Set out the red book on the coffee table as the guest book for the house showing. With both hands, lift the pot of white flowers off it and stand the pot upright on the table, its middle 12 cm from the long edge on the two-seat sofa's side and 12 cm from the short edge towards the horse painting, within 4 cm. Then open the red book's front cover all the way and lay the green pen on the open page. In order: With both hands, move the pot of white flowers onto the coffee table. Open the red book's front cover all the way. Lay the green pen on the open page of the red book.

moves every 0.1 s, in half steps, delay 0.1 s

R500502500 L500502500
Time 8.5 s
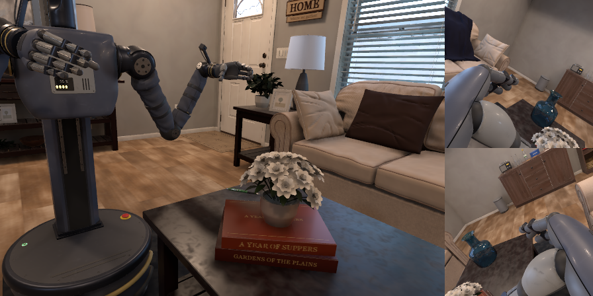C516 R434498393590538520527487405096t515488623i521606624m504606625r487607622l472604602e347556391 L513504527518531407406532492096t515512623i521394624m504394625r487393622l472396602e445568553

Lt500501499i500498499
Lt500508497i500491496m500495498r500498499
Lt499515492i500484491m500490494r500492495l499495497
Lt501520487i500479485m500482487r500485490l499489492
Lt501516487i500484488m500482486r500483488l498483485
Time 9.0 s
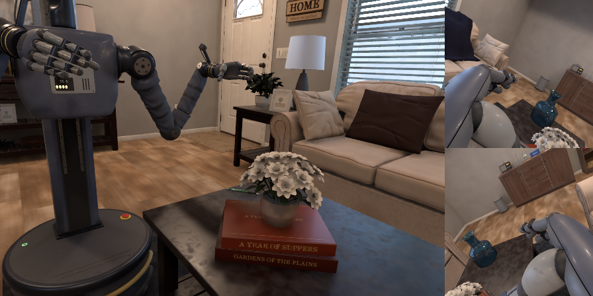C516 R434498393590538520527487405096t515488623i521606624m504606625r487607622l472604602e347556391 L513504527518531407406532492096t515520620i521388622m504389623r487390620l472394601e445568553

Lt499509491i500490490l499487488
Lt499505495m500494495r500492494
Lt500501498r500495495l499496495
Ll499497496
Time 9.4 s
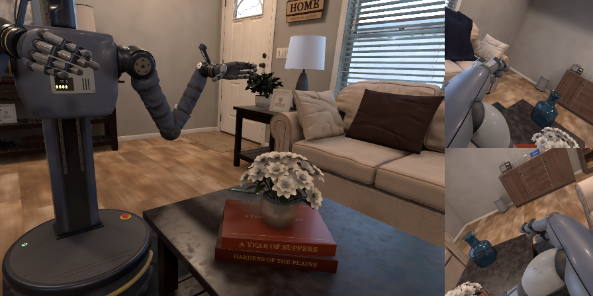C516 R434498393590538520527487405096t515488623i521606624m504606625r487607622l472604602e347556391 L513504527518532407406532492096t515536607i521371608m504371609r487373608l470378587e445568553

Rt500499499i500502499
Rt500492497i500509496m500505498r500503499
Rt499485492i500515491m500514492r500509495l499505497
Rt501480487i500521485m500516489r500515490l499511492
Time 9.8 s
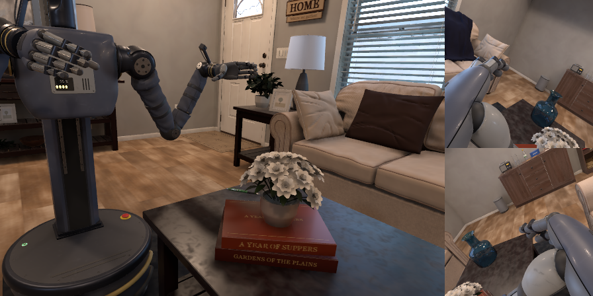C516 R434498393590538520527487405096t515486622i521607624m504608625r487607621l472604602e347556391 L513504527518532407406532492096t515536606i521370607m504370608r487370604l470377585e445568553

Rt500485488i500515488m500514488r500516488l498517485
Rt500491492i500510491m500509492l499513488
Rm500508494r500508494
Rt500498497r500506495l499504495
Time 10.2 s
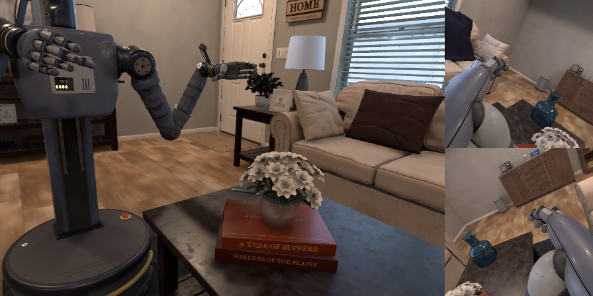C516 R434498393590538520527487405096t515466609i521628609m504626611r487625609l470621589e347556391 L513504527518532407406532492096t515536606i521370607m504370608r487370604l469376585e445568553

Rl499503496
R501504501500498500500
R512508508500494503500
R529516517500486506500
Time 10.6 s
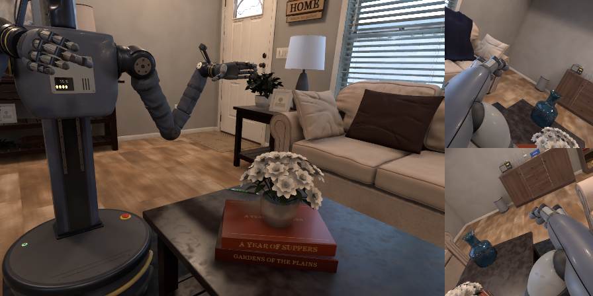C516 R434498393590538521528487405096t515464606i521630607m504631608r487631604l470623586e347556391 L513504527518531407406532492096t515536606i521370607m504370608r487370604l469376585e445568553

R547524528500476508500
R562532541499464511500e520482490
R574540555501456513500e525478486
R579548563502450511500e527478489
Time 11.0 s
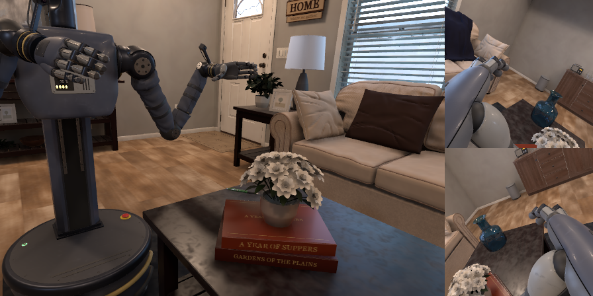C516 R445504401581544539548489413096t515464606i521630607m504631608r487631604l470623585e351554390 L513504527519532407406532492096t515536606i521370607m504370608r487370604l469376585e445568553

R581552572505446512500e534478490
R580554576511446509500e537474491
R578556575515448505500e539474492
R575554567518454502500e537472493
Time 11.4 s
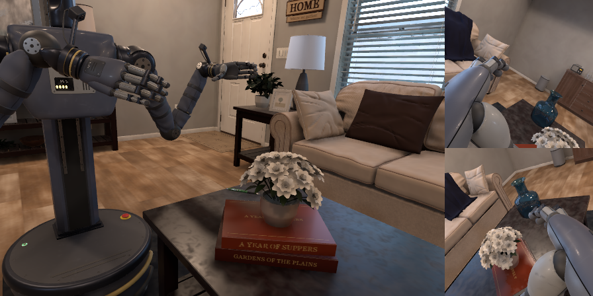C516 R459514416559547565575497434096t515464606i521630607m504631608r487631604l470624585e356551389 L513504527519532407406532492096t515536606i521370607m504370608r487370604l469376585e445568553

R572552556523462501500e538470495
R573552539526472498500e538468495
R573554521527482497500e536470495
R572554499524494497500e533470495
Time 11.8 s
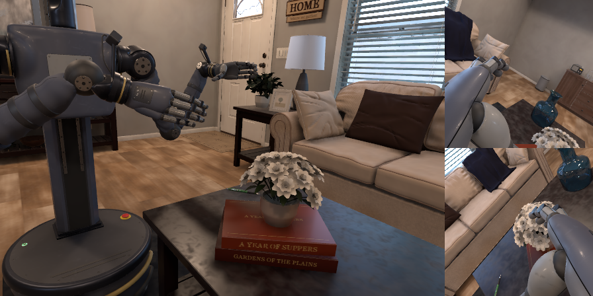C516 R476525430535533588592506461096t515464606i521630607m504631608r487631604l470624585e365544389 L513504527519532407406532492096t515536606i521370607m504370608r487370604l469376585e445568553

R569552481523506498500e531470496
R564552464517514498500e527472497
R559552452514518498500e524472497
R552548445510520499500e524474497
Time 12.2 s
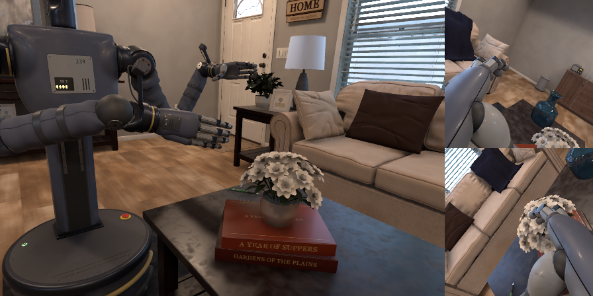C516 R489534426537521590591511460096t515464606i521630607m504631608r487631604l470624585e370540389 L513504527519532407406532492096t515536606i521370607m504370608r487370604l469376585e445568553

R544544444506522500500e517476495
R531536451503520500500e513478494
R520528460500516500500e509482495
R513516472499512501500e506486495
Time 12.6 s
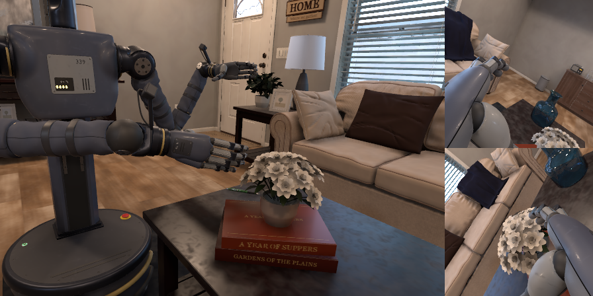C516 R499543414551516585584513447096t515464606i521630607m504631608r487631604l470624585e374536389 L513504527519532407406532492096t515536606i521370607m504370608r487370604l469376585e445568553

R508510488e502490496
Re502490496
hold
hold
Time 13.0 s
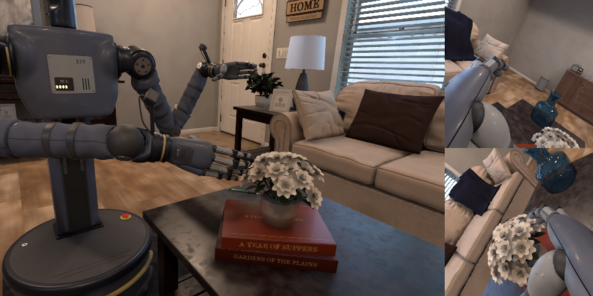C516 R501545412554517583582513444096t515464606i521630607m504631608r487631604l470624585e375536389 L513504527518532407406532492096t515536606i521370607m504370608r487370604l469376585e445568553

hold
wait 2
R499504499
hold
hold
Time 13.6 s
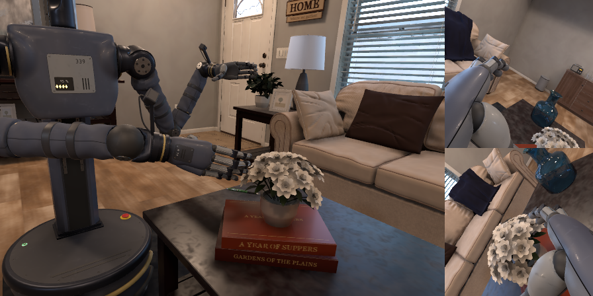C516 R500545412554517583582513444096t515464606i521630607m504631608r487631604l470624585e375536389 L513504527518531407406532492096t515536606i521370607m504370608r487370604l469376585e445568553

hold
L509486486500504503500
L523470469498508507500
L538464449498512513500
L551468435496516514500
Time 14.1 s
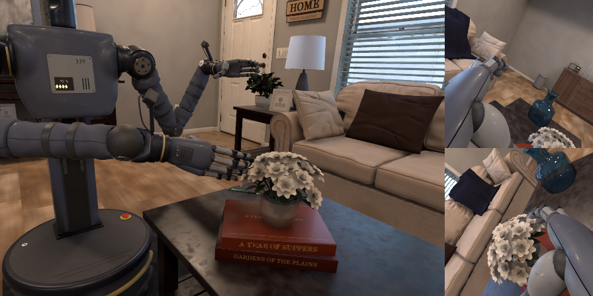C516 R500545412554517583582513444096t515464606i521630607m504631608r487631604l470624585e375536389 L515500524515531406405530495096t515536606i521370607m504370608r487370604l469376585e449566555

L560484427496518514500
L566502424498516515500
L568518423498514515500
L565530422498514513500
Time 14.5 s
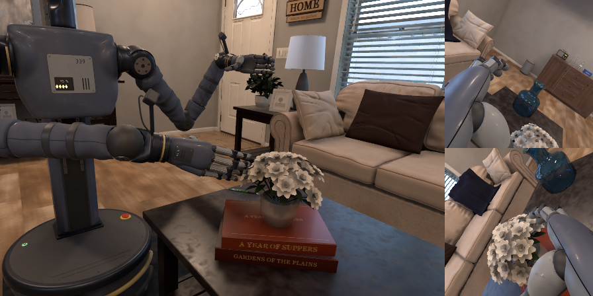C516 R500545412554517583582513444096t515464606i521630607m504631608r487631604l470624585e375536389 L529497507498530405402517508096t515536606i521370607m504370608r487370604l469376585e463556558

L562542425497514511500
L560550429497512511500
L557556432498512513500
L554560432498512513500
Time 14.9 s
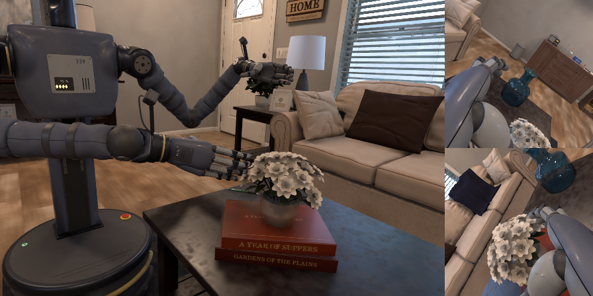C516 R500545412554517583582513444096t515464606i521630607m504631608r487631604l470624585e375536389 L540504493486528405402510517096t515536606i521370607m504370608r487370604l469376585e469554555

L549566432497512511500
L546570434497512511500
L541574436499512511500
L539576435499512511500
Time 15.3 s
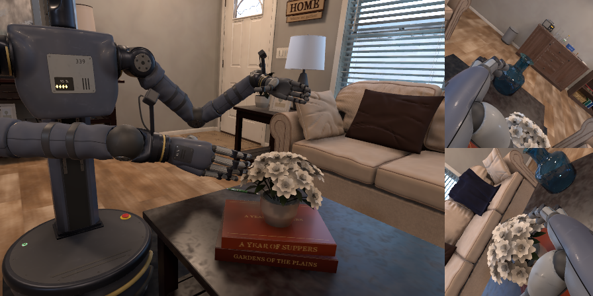C516 R500545412554517583582513444096t515464606i521630607m504631608r487631604l470624585e375536389 L551519477473524407404501528096t515536606i521370607m504370608r487370604l469376585e476552547

L531580436497512511500
L524584437497512511500
L514582441498510510500
L507576448500506506500
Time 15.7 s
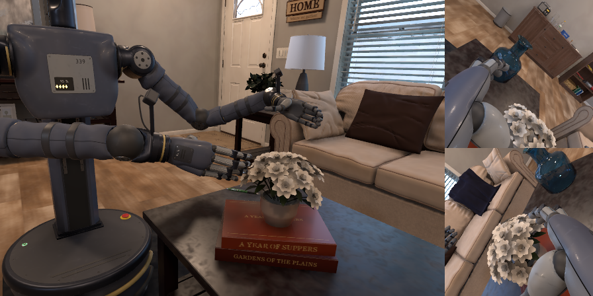C516 R501545412554517583582513444096t515464606i521630607m504631608r487631604l470624585e375536389 L557533465463520409407494537096t515536606i521370607m504370608r487370604l469376585e480553539

L499562460500502503500
L496546471
L498524486
hold
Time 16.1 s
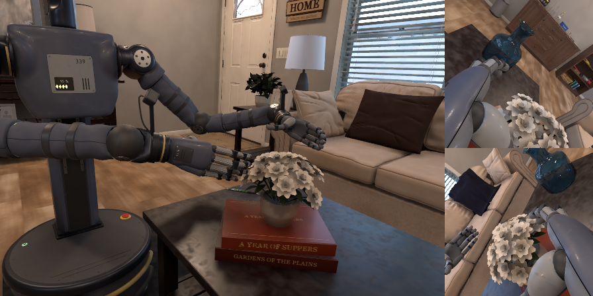C516 R500545412554517583582513444096t515464606i521630607m504631608r487631604l470624585e375536389 L557546457459519410409491540096t515536606i521370607m504370608r487370604l469376585e480555532

hold
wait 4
L500504500
hold
hold
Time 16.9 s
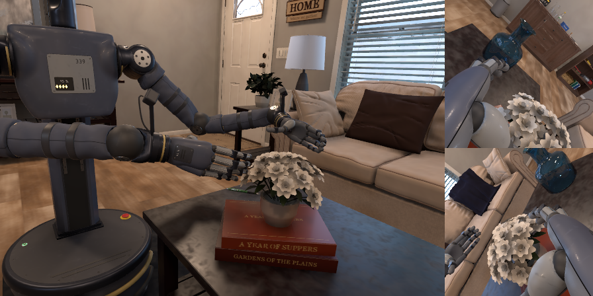C516 R500545412554517583582513444096t515464606i521630607m504631608r487631604l470624585e375536389 L557547456460519410408491539096t515536606i521370607m504370608r487370604l469376585e479556532

hold
R501504499 L500504500
R501514499e502506496 L500512500e503508506
R500526500e500518494 L500526500e503522506
R500540500e500530494 L500538500e501536504
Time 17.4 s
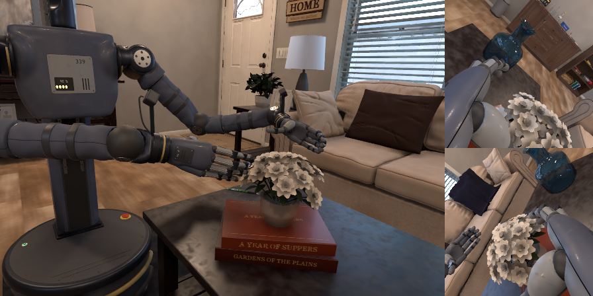C516 R501546412554517583582513444096t515464606i521630607m504631608r487631604l470624585e375537389 L557548456460519410408491539096t515536606i521370607m504370608r487370604l469376585e479557532

R501548499e501538499 L500548500e501540501
R500558500e501546504 L500556500e500544500
R500552500e500542500 L500552500e500542500
R500546500e500538497 L500544500e501540501
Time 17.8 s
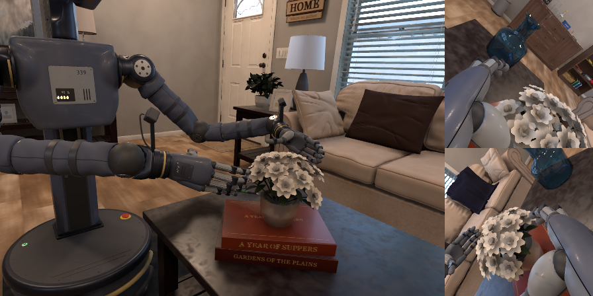C516 R501556412554517583582513444096t515464606i521630607m504631608r487631604l470624585e375546390 L557558456460519410408491539096t515536606i521370607m504370608r487370604l469376585e479565532

R501542499e502534496 L500542500e501540501
R500544500e502536496 L500544500e501540501
R500544500e500536494 L500544500e501540501
R499544499e499536496 L500544500e503540503
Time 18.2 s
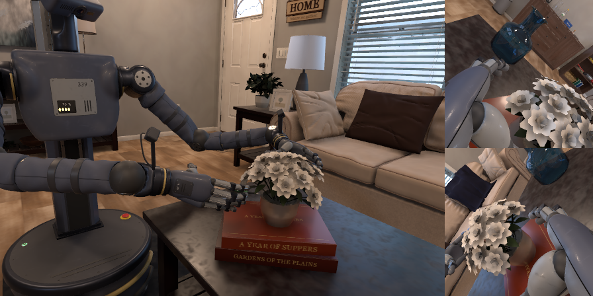C516 R501566412554517583582513444096t515464606i521630607m504631608r487631604l470624585e375558390 L557568456460519410408491539096t515536606i521370607m504370608r487370604l469376585e479577532

R500544497e500534494 L500542500e503540503
R501544499e502536496 L500544500e501540501
R500544500e500536497 L500544500e501540501
R500544500e500536497 L500544500e501538501
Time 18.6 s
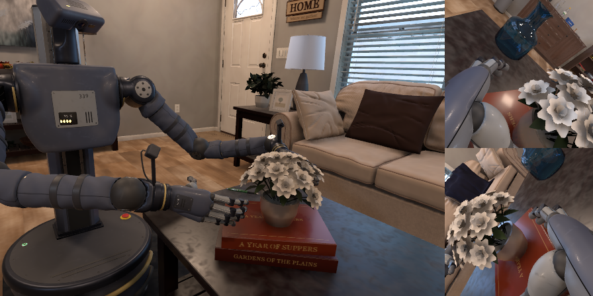C516 R501575411554517583582513444096t515464606i521630607m504631608r487631604l470624585e375567390 L557577456460519410408491539096t515536606i521370607m504370608r487370604l469376585e479586532

R500542500e500534494 L500542500e503538503
R500540500e500534494 L500540500e503540503
R500534500e500528492 L500534500e504538504
R501524499e500518492 L500524500e504528504
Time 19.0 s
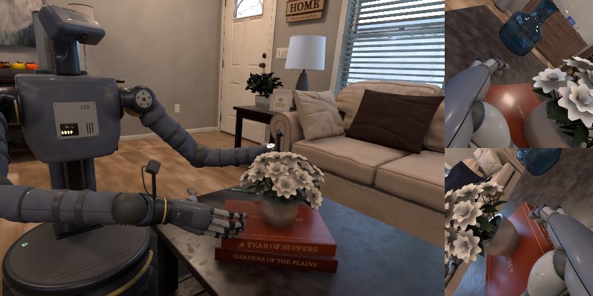C516 R501583412554517583582513444096t515464606i521630607m504631608r487631604l470624585e375574390 L557585456460519410408491539096t515536606i521370607m504370608r487370604l469376585e479593532

Re500504494
R499504499
hold
hold
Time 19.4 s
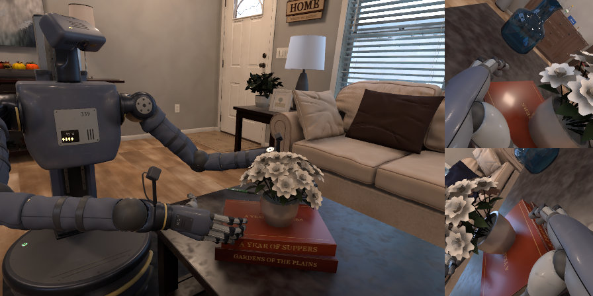C516 R501585412554517583582513444096t515464606i521630607m504631608r487631604l470624585e375577389 L557587456460519410408491539096t515536606i521370607m504370608r487370604l469376585e479596532

hold
R508498509 L489494485t500497504i500506505m500504504r500504504l502504505
R515492519 L479488468t500496505i500507505r500505505l502505506
R521490527 L474490453i500507505m500505504
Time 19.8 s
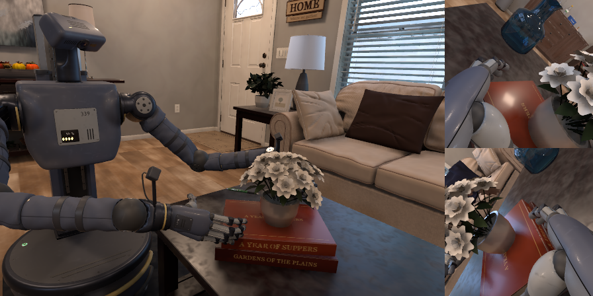C516 R501585412554517583582513444096t515464606i521630607m504631608r487631604l470624585e375576389 L556587455460519410408491539096t515535607i521371609m504371609r487371605l470378587e479597532

R526492528 L473498446t500497503i500504503m500505504r500504504
R528498528 L473506443t500497502r500504503
R531502528e531478513 L475508442t500496502m500503502
R531506528e532476514 L477508445t500499500i500502501m500501500
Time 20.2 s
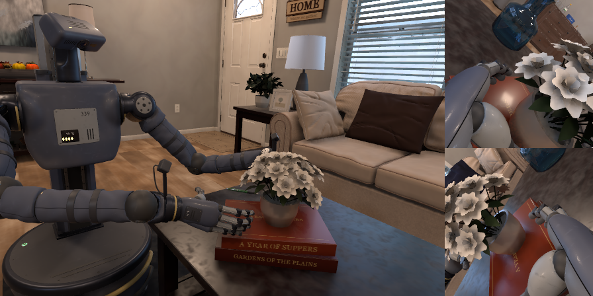C516 R507583419554517583582513444096t515464606i521630607m504631608r487631604l470624585e382573393 L550586443460519410408491539096t515530613i521379614m504378615r487377611l471382591e477600528

R531506526e532478517 L477508451t500493504i500506503m500503501
R530508524e532482520 L481508461t500499501i500501500m500499500
R529508523e529482520 L485508468t500495503i500503502m500501501
R523506520e526484517 L489504473t500489505i500506503m500504502
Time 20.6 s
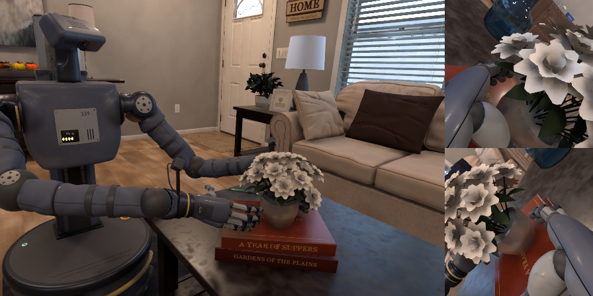C516 R513584424554517583582513444096t515464606i521630607m504631608r487631604l470624585e387571396 L546587434460519410408491539096t516525615i521382616m504379616r487378612l471382591e476601525

R518504516e519486512 L490504477t500502499i500497499m500499500
R510504508e511490506 L492502485i501494497m500498499
Re506492500 Li501493496
Li500498499
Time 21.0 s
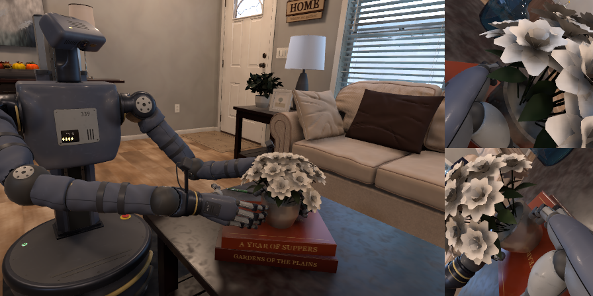C516 R516584427554517583582513444096t515464606i521630607m504631608r487631604l470624585e391570400 L544588429460518410408491539096t515526615i521379615m504379616r487378612l471382591e475602522

hold
Lt500497502i500505503m500504503r500503503l500504504
R504502502 Lt500495503i500507504r500504503l500505504
R506504503 Li500506504m500505504r500505504l500505504
R505504506 Li500504503m500505503r500505503l500505504
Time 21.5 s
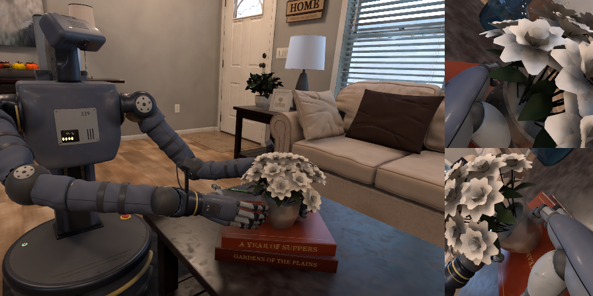C516 R517585427554517583582513444096t515464606i521630607m504631608r487631604l470624585e391570400 L544588429460518410408491539096t515525616i521382617m504381618r487380614l471385594e475602522

R504504504 Li500504503m500505504r500505503l500504504
R507502505 Lt500499501i500505503m500505503r500505503l500506504
R507502505 Lt500497502i500505503m500505503r500504503
R507502505 Lt500496502i500501500m500506503r500504503l501507504
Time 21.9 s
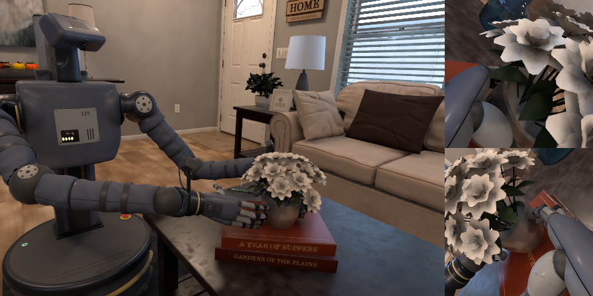C516 R518585428554517583582513444096t515464606i521630607m504631608r487631604l470624585e392570402 L544588429460519410408491539096t515522618i521388621m504387622r488387618l472392600e475602522

R506502503 Lm500501500r500505503l500505503
R504502504 Lt500495503r500506502l500505503
R505504506 Lt500496503i500499500r500507501l500505502
R507504507 Lt500495503i500499500r500501500l500504502
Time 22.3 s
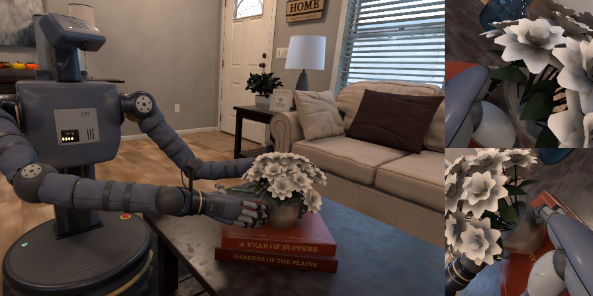C516 R519585429554517582582513444096t515464606i521630607m504631608r487631604l470624585e393570403 L544588429460518410408491539096t515517621i521388620m504389623r488392621l472401605e475602522

R507502507 Lt501493502l500498499
R507502510 Lr500499500
R507502510 Lt500494502i500504502m500502501l500493497
Rm500499500 Lt500483504i500511504m500506501r500503501
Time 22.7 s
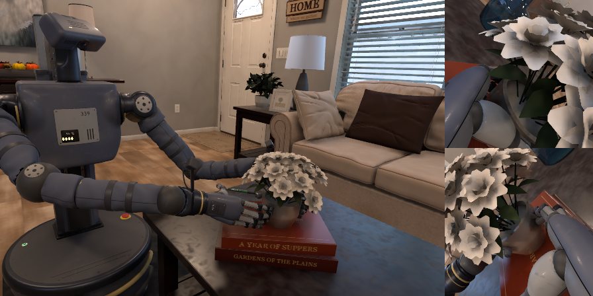C516 R520585430555517582581513443096t515464606i521631606m504631608r487631604l470624585e394570404 L544588429460518410408491539096t515513623i521386620m504388623r487392621l473403606e475602522

Ri501497502 Lt501471505i500518506m500511502r501505501
Lt501469504i500520506m500512502r501507502l500498499
Ri501497503m501499501 Lt501470503i500522506m500515503l500498499
R501498507i501496503 L496498496
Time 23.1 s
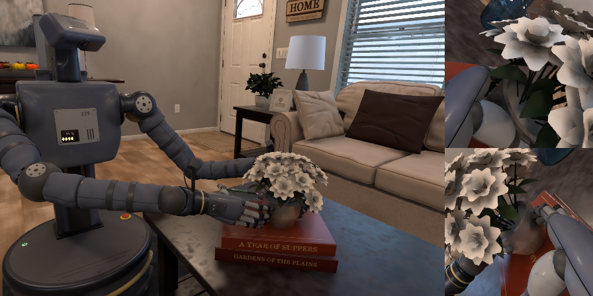C516 R521585430555517582581513443096t515464606i521631605m504631607r487631604l469624585e395570405 L545588429460518410408491539096t514506625i521389621m504389623r487393621l472396602e475602522

R501484507m501498501 L496484496r501507502l500501501
R498466510 L490468498
R479456519i501496503m500499501 L473456506
R459458529i502496503 L454460515
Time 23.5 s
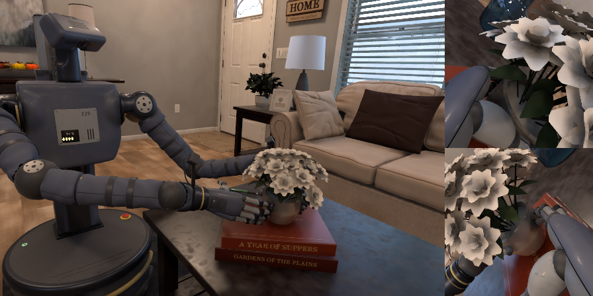C516 R520581430555517581581513442096t515464606i520630606m504630608r487631604l469624585e394568403 L544584430461519410408491538096t514507625i521389621m503390623r487393621l472396603e476601523

R437476538 L432476524
R423492546 L418492531
R415502550i503497503e468414453 L409502534
R414502551e469434466 L409502537
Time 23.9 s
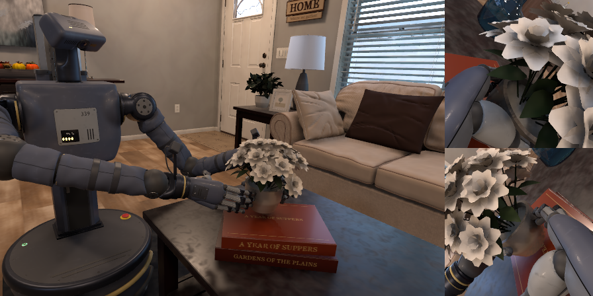C516 R504577437556517581580513442096t515464606i520630607m504630609r487631604l469624585e387545387 L528580437461519410408491538096t514507625i521390621m503390624r487393622l472397603e467606535

R413504549e472444475 L409504534e467506530
R414502548m500500499e474448480 L409500534e441518545
R414506548e474458483 L409504537e435516545
R415502550i503496503m500501500e477466486 L409502537e431510543
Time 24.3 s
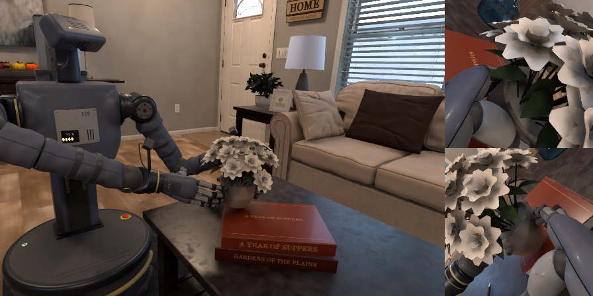C516 R488578444556517581580513442096t515464606i520630607m504630608r487631604l469624585e382536383 L512581444461519410408491538096t514507624i521390622m503390624r487394622l472397603e457609543

R416504547e478472488 L410502535
R416504547i503496503e479476489 L410502535
R416504547e481480491 L410502535i500519505m501513502r501507502
R417504545i503495503e483486491 L410504535
